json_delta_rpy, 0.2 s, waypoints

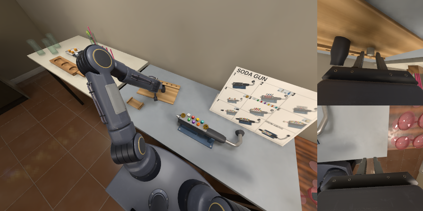R 267 -420 182, 0 0 -100, -1 -100 0, 20. L 527 394 33, 59 41 -70, -57 82 0, 34. Base. Head 33 54. Camera 33 39 619, 49 31 -81, 54 -84 0

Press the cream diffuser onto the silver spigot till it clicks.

{"left": {"position": {"x": -0.3, "y": 0.3, "z": -5.9}, "rotation": {"roll": 0.1, "pitch": 0.0, "yaw": 0.0}}, "base": {"forward": -0.2, "left": 0.0, "turn_left": 0.0}}
